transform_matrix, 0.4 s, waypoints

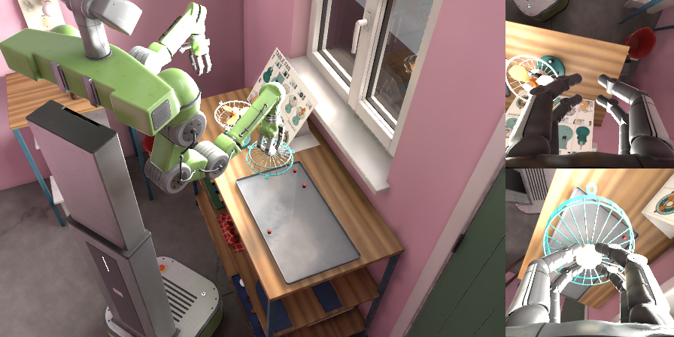R 460 -277 245, 0 0 -100, 100 -2 0, 18, tips 19 -19 145, 18 15 146, -18 16 146, -18 -19 146. L 666 194 298, 0 0 -100, 45 89 0, 23, tips 18 19 146, 18 -20 147, -18 -20 146, -18 19 146. Base. Camera -628 -888 1486, 57 36 -74, 53 -85 0
right matrix: 0.017 1.000 0.002 0.460 1.000 -0.017 -0.002 -0.277 -0.002 0.002 -1.000 0.245; gripper: 0.018; thumb: 0.019 -0.019 0.145; index: 0.018 0.015 0.146; middle: -0.018 0.016 0.146; ring: -0.018 -0.019 0.146
left matrix: -0.892 0.452 0.000 0.666 0.452 0.892 0.000 0.194 0.000 0.000 -1.000 0.298; gripper: 0.023; thumb: 0.018 0.019 0.146; index: 0.018 -0.020 0.147; middle: -0.018 -0.020 0.146; ring: -0.018 0.019 0.146
base: 0.000 0.000 0.000

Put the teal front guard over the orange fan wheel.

right matrix: -0.364 0.931 -0.001 0.495 0.931 0.364 -0.001 -0.221 0.000 -0.001 -1.000 0.257; gripper: 0.004; thumb: 0.018 -0.010 0.142; index: 0.018 0.000 0.140; middle: -0.018 0.004 0.141; ring: -0.018 -0.002 0.140
left matrix: -0.892 0.452 0.001 0.666 0.452 0.892 0.000 0.194 -0.001 0.000 -1.000 0.299; index: 0.018 -0.020 0.146; middle: -0.018 -0.020 0.147
